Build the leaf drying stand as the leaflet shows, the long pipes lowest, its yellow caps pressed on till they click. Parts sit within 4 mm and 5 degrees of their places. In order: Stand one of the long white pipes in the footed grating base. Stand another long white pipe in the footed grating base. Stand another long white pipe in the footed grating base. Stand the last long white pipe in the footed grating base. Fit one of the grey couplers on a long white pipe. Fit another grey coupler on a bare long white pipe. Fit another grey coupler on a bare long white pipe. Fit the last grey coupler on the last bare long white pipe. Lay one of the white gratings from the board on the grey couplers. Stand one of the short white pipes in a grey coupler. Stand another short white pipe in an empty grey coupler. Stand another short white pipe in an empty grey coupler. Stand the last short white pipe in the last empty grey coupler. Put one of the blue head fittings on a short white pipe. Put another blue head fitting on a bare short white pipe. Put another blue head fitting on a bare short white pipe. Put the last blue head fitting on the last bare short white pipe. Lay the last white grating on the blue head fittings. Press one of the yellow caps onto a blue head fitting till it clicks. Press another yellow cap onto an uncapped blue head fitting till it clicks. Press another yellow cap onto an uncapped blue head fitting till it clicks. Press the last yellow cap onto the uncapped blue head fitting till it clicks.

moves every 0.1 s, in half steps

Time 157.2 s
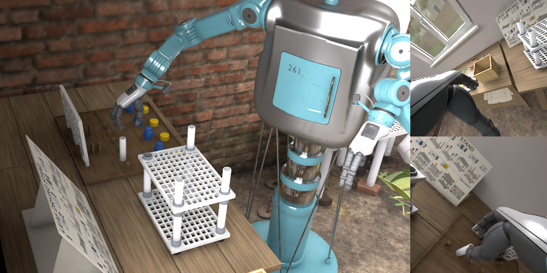C532 R454718614501600500408501461040t515519625i521575625m504574625e502663693 L610681511500600500559500581096t515512623i521394624m504394625e681678537

R459574535499522502500
R476556519499512502500
R491538509
R497518501
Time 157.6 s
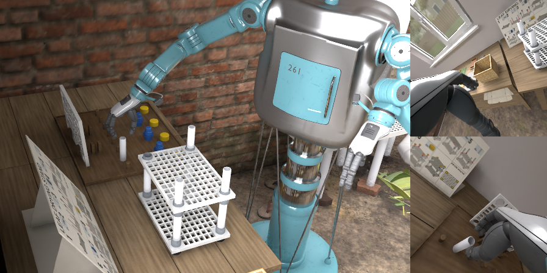C532 R450729618501600499405500467040t515519625i521575625m504574625e506669692 L610681511500600500559500581096t515512623i521394624m504394625e681678537

R500506500
hold
hold
hold
R501510498t500506500i500495500m500495500
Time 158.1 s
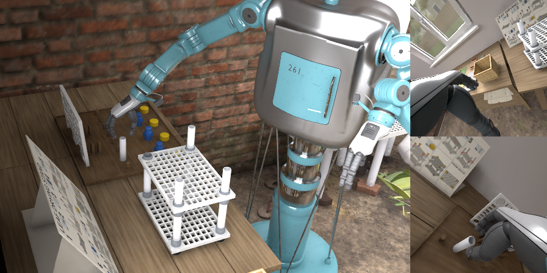C532 R450729618500600499405500467040t515519625i521575625m504574625e506669691 L610681511500600500559500581096t515512623i521394624m504394625e681678537

R499524497
R498540499t500506500i500495500m500495500
R499550502t500505500i500495500m500495500
R500544500t500505500i500495500m500495500
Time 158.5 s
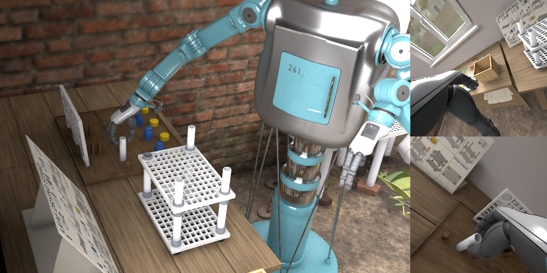C532 R450736618501600499405500467027t515526625i521568625m504568626e508673689 L610681511500600500559500581096t515512623i521394624m504394625e681678537

R501530498t500505500i500495500m500495500
R501516498t500505500i500495500m500494500
Rt500504500i500495500m500494500
Ri500495500m500494500
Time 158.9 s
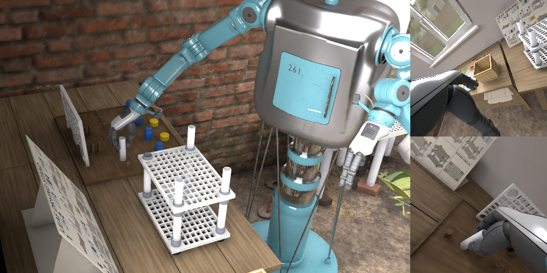C532 R450740618500600499405500467016t516530625i521562626m504561626e509675688 L610681511500600500559500581096t515512623i521394624m504394625e681678537

Rt499500500i500494500m500500499
Rt500505498i500498499m500498498
Rt500510497i500497498m500497498
Rt501510497
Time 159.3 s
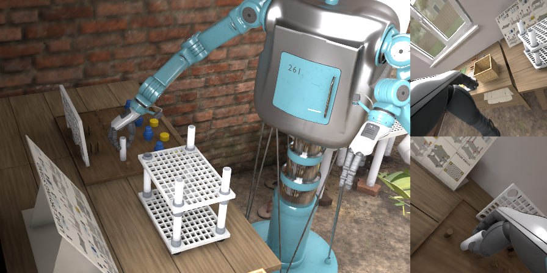C532 R450741618500600499405500467015t515531624i521560625m504561625e509675688 L610681511500600500559500581096t515512623i521394624m504394625e681678537

R500494500t501507498i500498499
R500482500
R500460500t500506499i500497499m500497499
R501436498500498500500
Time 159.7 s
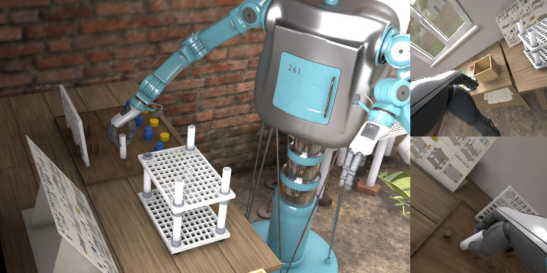C532 R450736618500600499405500467014t516531624i521561625m504561625e508673689 L610681511500600500559500581096t515512623i521394624m504394625e681678537

R508418484500492500500
R517408464500484500500e467458503
R527404444501478498500t500507498
R532404431501472498500t500508498i499496499
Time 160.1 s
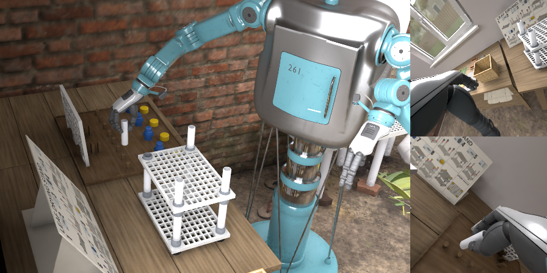C532 R453718611500600499409500458014t516531625i521561625m504561625e502665690 L610681511500600500559500581096t515512623i521394624m504394625e681678537

R538410423500468500500t500509498m500496499
R541416418500468500500
R544422412501468498500i500495499
R547430407499468497500
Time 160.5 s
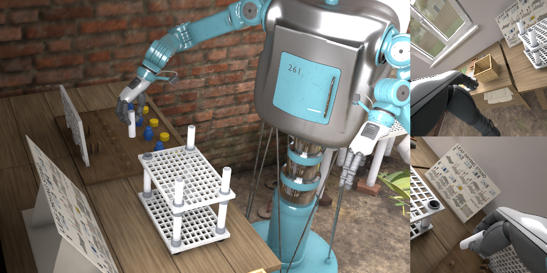C532 R462700594500600500421500438014t516532625i521561625m504561626e495664680 L610681511500600500559500581096t515512623i521394624m504394625e681678537

R550442402498468499500
R553458397498470499500
R550480402500476500500
R542506416500482500500
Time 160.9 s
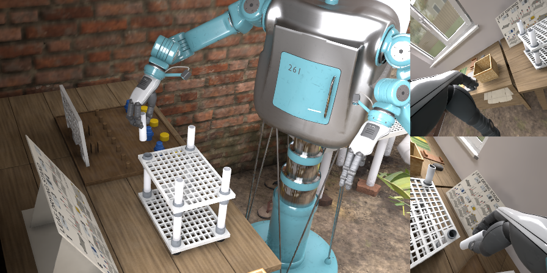C532 R472691572501600500436501423014t516532625i521561625m504561626e492667660 L610681511500600500559500581096t515512623i521394624m504394625e681678537

R526522442498488499500
R513528471
R505522491
hold
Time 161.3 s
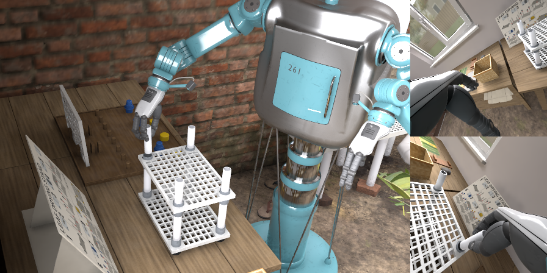C532 R476695564501600500441501420014t516532625i521561626m504561626e494670653 L610681511500600500559500581096t515512623i521394624m504394625e681678537

Rt500507498i500496499
Rt500506498i500497499m500497499
hold
R500502500
